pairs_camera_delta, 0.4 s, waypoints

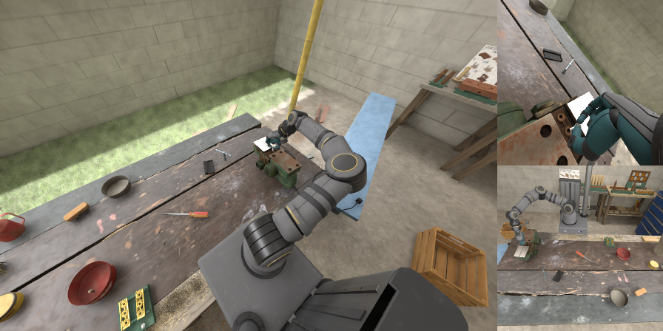R 122 -88 840, 8 71 70, -76 -41 50, 2, tips 14 27 90, 15 47 92, 5 37 57. Base. Head -38 52. Camera 1559, 0 -62 -78

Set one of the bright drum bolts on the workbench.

position x=-6 y=-9 z=-15 rotation rx=+0.6 ry=+2.5 rz=+3.2 grip=-2 thumb thumb_x=+1 thumb_y=+2 thumb_z=-1 index index_x=+1 index_y=-2 index_z=-1 middle middle_x=+0 middle_y=+0 middle_z=+0 | base forward=+0 left=+0 turn_left=+0.0 | head pan=+0.1 tilt=+0.0
